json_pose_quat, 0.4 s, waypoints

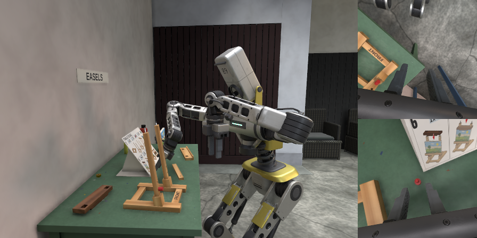R 430 -270 756, 37 -34 -87, -68 -74 0, 32. L 362 167 935, -1 0 -100, 1 100 0, 38. Base. Camera 875 893 1198, -44 -89 -14, -89 45 -1
{"right": {"position": [0.430, -0.270, 0.756], "rotation": [0.094, 0.900, -0.350, 0.242], "gripper": 0.032}, "left": {"position": [0.362, 0.167, 0.935], "rotation": [0.004, -0.004, -1.000, 0.001], "gripper": 0.038}, "base": [0.000, 0.000, 0.000]}

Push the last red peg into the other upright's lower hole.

{"right": {"position": [0.447, -0.284, 0.722], "rotation": [0.095, 0.899, -0.354, 0.241]}, "left": {"position": [0.362, 0.168, 0.935]}}
